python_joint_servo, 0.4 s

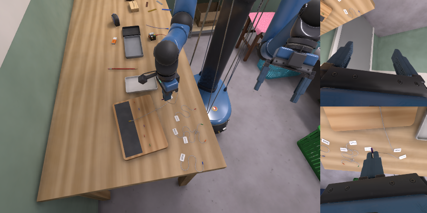R joints -14 33 80 3 -112 -128, 601 -73 160, 0 5 -100, -60 -80 -4, 3. L joints 6 14 138 1 -110 -6, 533 257 323, 66 5 -75, 0 100 6, 94. Torso joints 690. Camera 976 100 739, -47 -25 -85, -48 88 0
right.servo_j([-0.248, 0.582, 1.396, 0.049, -1.963, -2.230])
right.gripper.move(0.003)
left.servo_j([0.101, 0.238, 2.400, 0.022, -1.915, -0.108])
left.gripper.move(0.094)
torso.move(0.690)

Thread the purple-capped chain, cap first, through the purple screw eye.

right.servo_j([-0.212, 0.791, 1.049, 0.047, -1.873, -2.172])
right.gripper.move(0.000)
left.servo_j([0.102, 0.238, 2.402, 0.024, -1.916, -0.107])
